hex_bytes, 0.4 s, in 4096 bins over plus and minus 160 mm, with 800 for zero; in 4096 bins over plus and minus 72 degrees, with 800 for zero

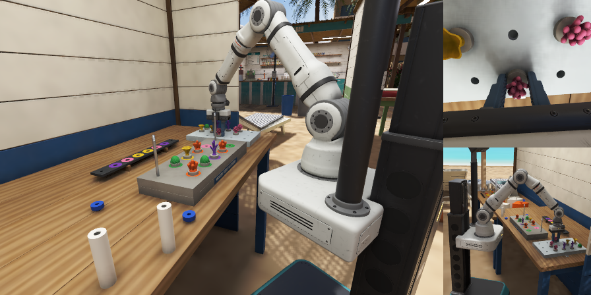R -19 274 1070, 0 100 0, 92 0 -40, 31. Base. Camera 314, -1 31 95, 100 2 0

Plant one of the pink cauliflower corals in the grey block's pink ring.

6F18105527FB7FE7FFBDA800800800
